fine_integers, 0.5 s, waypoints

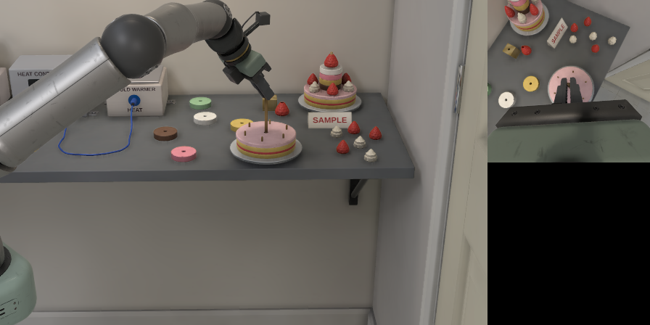R 743 -44 140, 57 -12 -82, -20 -98 0, 5. Camera -398 -1152 733, 63 65 -43, 72 -70 -1
74309,-4442,14009,29219,-2923,9276,548

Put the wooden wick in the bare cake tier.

74319,-4433,12397,29272,-2930,9110,0
